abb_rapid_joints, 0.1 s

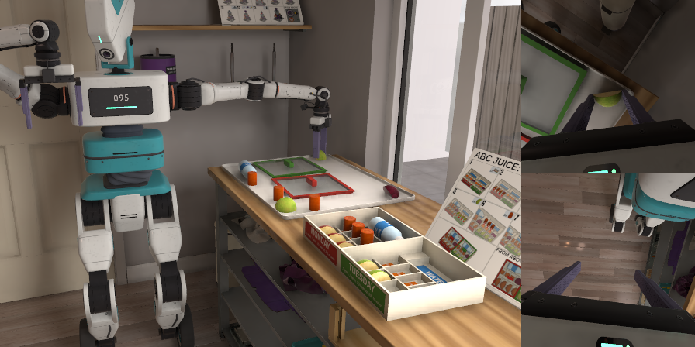R joints 146 48 -108 116 -46 98 -115, 316 -197 1098, 0 0 -100, 0 100 0, 128. L joints 90 119 -102 33 -80 84 139, -77 823 830, 0 0 -100, -70 72 0, 67. Torso joints 299. Base. Camera 1903 -63 1394, -91 28 -29, 30 95 0
T_ROB_R: MoveAbsJ [146.2,48.1,-107.8,116.2,-46.4,97.6,-115.0], vmax, fine, tool0;
T_ROB_R: g_MoveTo 128.0;
T_ROB_L: MoveAbsJ [90.1,118.5,-101.5,33.5,-80.3,83.5,138.8], vmax, fine, tool0;
T_ROB_L: g_MoveTo 67.0;
Set_torso [298.6];
Set_base [0.0,0.0,0.0];

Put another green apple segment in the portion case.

T_ROB_R: MoveAbsJ [146.2,48.2,-107.8,116.2,-46.5,97.6,-115.0], vmax, fine, tool0;
T_ROB_L: MoveAbsJ [87.6,118.8,-99.0,34.0,-79.9,84.6,139.0], vmax, fine, tool0;
T_ROB_L: g_MoveTo 63.2;
Set_base [0.3,0.0,0.0];
